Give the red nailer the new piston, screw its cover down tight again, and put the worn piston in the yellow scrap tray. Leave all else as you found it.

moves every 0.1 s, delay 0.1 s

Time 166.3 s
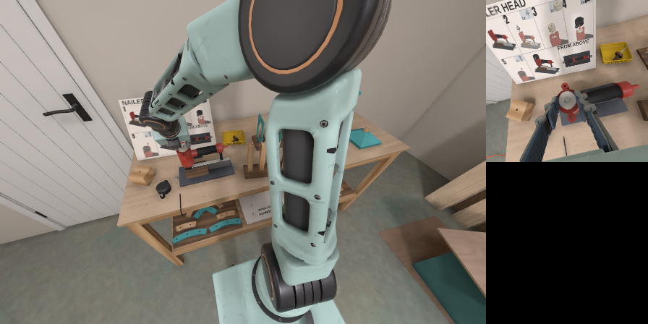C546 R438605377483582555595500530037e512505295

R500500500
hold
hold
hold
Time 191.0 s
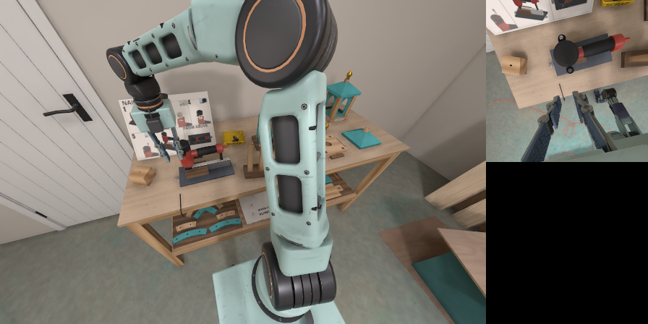C546 R438597352501600501596499529030e511510309

R496529451
R496543463
R497552476
R499557486
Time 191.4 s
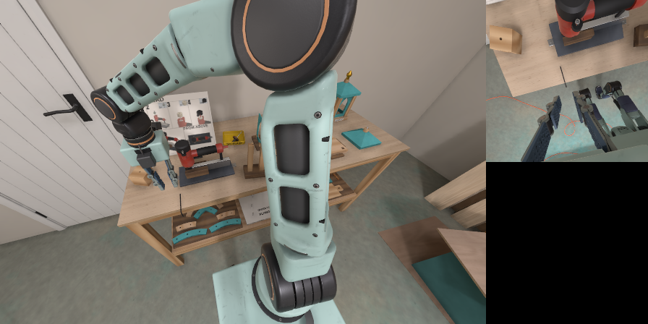C546 R436612333501600501596499529030e510507300

R500558493
R500559497
R500555499
R500533500500499501500
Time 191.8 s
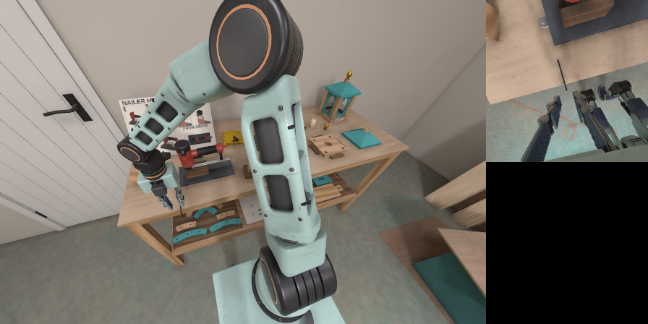C546 R436638329501600500596499529030e503513311

R501511500
hold
R500499500
hold
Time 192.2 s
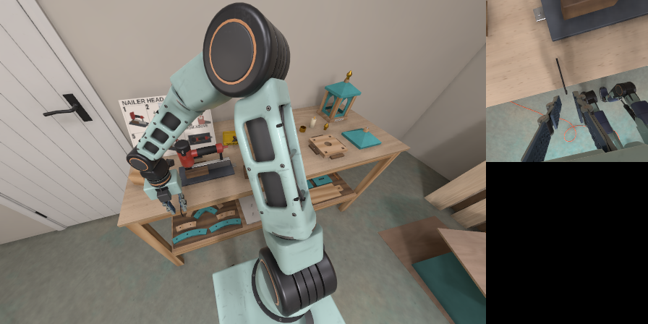C546 R436643330500600500595500530030e500516315

hold
hold
R500505501
R499511502500501500500
R499514503
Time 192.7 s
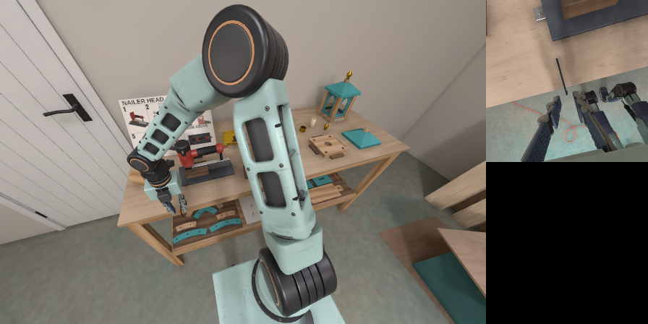C546 R436645330500600500596500530030e500516315

R499513503
R499513501
R500512500
R501508500
